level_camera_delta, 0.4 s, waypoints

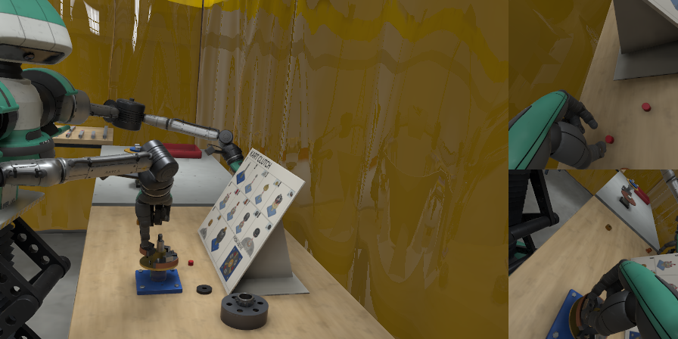R -206 372 977, 0 100 0, -26 0 97, 6, tips 15 32 125, 15 60 126, 7 45 63, -10 42 56, -22 42 51. L -1 424 1516, 0 100 0, -81 0 59, 11, tips 15 -28 124, 15 -65 125, 6 -44 74, -10 -40 66, -21 -39 60. Base. Camera 1337, 2 20 98, 100 -9 0

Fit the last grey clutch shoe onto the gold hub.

R500506500501501495494t502519494i503483494m500500500r500500500l500500500 L500500500500500500501t500500500i500500500m500500500l500500500 B500500500
